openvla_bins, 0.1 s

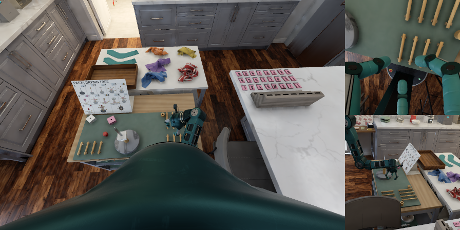R 8 83 815, -22 46 86, 93 36 4, 50, tips 0 -33 152, 29 17 152, -30 17 152. Base. Head -2 60. Camera 984, 0 -50 -86

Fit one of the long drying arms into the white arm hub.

123 110 130 127 127 116 73 128 131 128 126 127 128 130 127 128 128 128 128 128 128
